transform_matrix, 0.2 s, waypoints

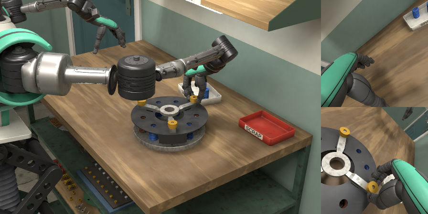R 575 -258 93, 0 -1 -100, -11 99 -1, 18, tips 14 29 124, 24 63 125, 6 61 124, -10 43 56, -22 42 51. L 486 154 148, 0 0 -100, -100 0 0, 96, tips 15 12 123, 21 -106 124, 4 -106 125, -13 -107 122, -28 -104 102. Base. Camera -245 -1310 796, 48 73 -48, 84 -55 0
right matrix: -0.994 -0.108 -0.003 0.575 -0.108 0.994 -0.014 -0.258 0.004 -0.014 -1.000 0.093; gripper: 0.018; thumb: 0.014 0.029 0.124; index: 0.024 0.063 0.125; middle: 0.006 0.061 0.124; ring: -0.010 0.043 0.056; little: -0.022 0.042 0.051
left matrix: -0.001 -1.000 0.004 0.486 -1.000 0.001 -0.005 0.154 0.005 -0.004 -1.000 0.148; gripper: 0.096; thumb: 0.015 0.012 0.123; index: 0.021 -0.106 0.124; middle: 0.004 -0.106 0.125; ring: -0.013 -0.107 0.122; little: -0.028 -0.104 0.102
base: 0.000 0.000 0.000

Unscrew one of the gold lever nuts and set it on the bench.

right matrix: -0.843 -0.537 -0.013 0.572 -0.537 0.843 -0.010 -0.258 0.016 -0.001 -1.000 0.094; gripper: 0.003; thumb: 0.017 0.048 0.118; index: 0.022 0.050 0.121; middle: 0.006 0.052 0.121; ring: -0.011 0.043 0.056
left matrix: -0.001 -1.000 0.005 0.485 -1.000 0.001 -0.005 0.154 0.005 -0.005 -1.000 0.149
